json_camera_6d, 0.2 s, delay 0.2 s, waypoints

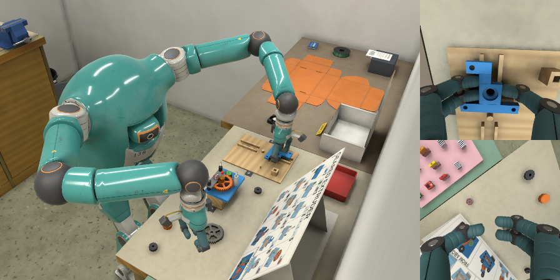R -39 257 954, 0 76 65, -48 -57 67, 15, tips 0 -17 130, 12 15 130, -12 15 131. L 254 62 1376, 0 78 63, -53 53 -66, 28, tips 0 24 129, 12 -21 130, -12 -21 130. Base. Camera 1783, 1 -77 -64
{"right": {"position": [-0.039, 0.257, 0.954], "rotation": [-0.879, 0.305, -0.367, -0.477, -0.569, 0.670], "gripper": 0.015, "thumb": [0.000, -0.017, 0.130], "index": [0.012, 0.015, 0.130], "middle": [-0.012, 0.015, 0.131]}, "left": {"position": [0.254, 0.062, 1.376], "rotation": [0.848, 0.333, -0.411, -0.530, 0.531, -0.661], "gripper": 0.028, "thumb": [0.000, 0.024, 0.129], "index": [0.012, -0.021, 0.130], "middle": [-0.012, -0.021, 0.130]}, "base": [0.000, 0.000, 0.000]}

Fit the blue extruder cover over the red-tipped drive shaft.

{"right": {"position": [-0.039, 0.257, 0.954], "rotation": [-0.879, 0.305, -0.367, -0.477, -0.569, 0.670], "gripper": 0.015, "thumb": [0.000, -0.017, 0.130], "index": [0.012, 0.015, 0.130], "middle": [-0.012, 0.015, 0.131]}, "left": {"position": [0.254, 0.059, 1.374], "rotation": [0.848, 0.334, -0.411, -0.530, 0.531, -0.661], "gripper": 0.014, "thumb": [0.000, 0.020, 0.128], "index": [0.012, -0.017, 0.129], "middle": [-0.012, -0.017, 0.128]}, "base": [0.000, -0.001, 0.000]}
